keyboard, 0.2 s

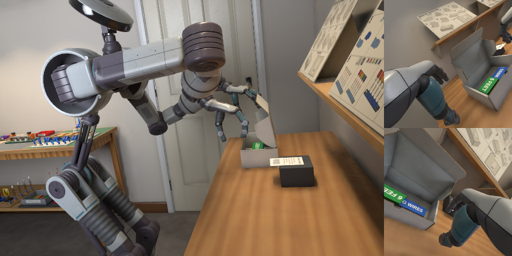R 127 345 1246, 10 97 -22, 91 -18 -38, 66, tips 21 15 153, 30 100 155, 6 101 155. L 260 317 1597, 33 91 -26, -72 42 56, 99, tips 21 2 153, 30 -117 155, 6 -118 155. Base. Camera 495, -3 23 97, 99 13 0

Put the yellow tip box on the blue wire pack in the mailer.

R> d1 f3 s47 k1 q1 j1
